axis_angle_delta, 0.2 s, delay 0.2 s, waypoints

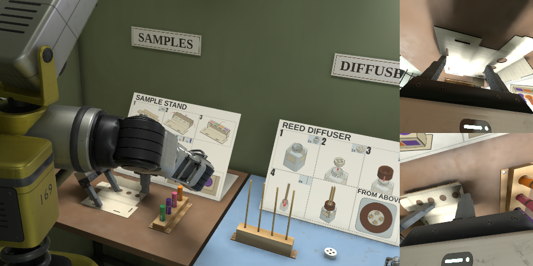R 497 -125 37, 0 0 -100, -29 -96 0, 0. L 467 -6 17, -16 -52 -84, 96 -29 0, 90. Base. Camera -653 -402 782, 91 8 -41, 11 -99 5

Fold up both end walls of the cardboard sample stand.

right position: 0.6 1.2 -0.7; rotation: 0.95 0.00 0.32 0.5
left position: 0.0 0.1 -1.3; rotation: 0.91 -0.41 -0.08 1.1; gripper: 9.0
base: 0.0 0.0 0.0
